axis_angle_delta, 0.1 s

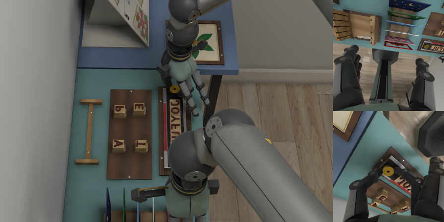R 441 -474 36, 1 0 -100, -67 75 -1, 24, tips 0 -22 145, 23 93 137, 0 19 146, -23 93 137. L 485 -28 251, 0 0 -100, 0 -100 0, 126, tips 0 76 145, 23 -74 147, 0 -74 147, -23 -74 147. Base. Camera 597 361 1214, -9 -54 -84, -99 9 5

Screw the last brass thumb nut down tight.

right position: 0.0 0.0 0.0; rotation: -0.02 0.00 1.00 26.5; gripper: 2.5; thumb: 0.0 -0.1 0.0; index: 0.0 0.1 -0.1; middle: 0.0 0.1 0.0; ring: 0.0 0.1 -0.1
left position: 0.0 0.0 0.0; rotation: 0.11 0.99 -0.01 0.1
base: 0.0 0.0 0.0
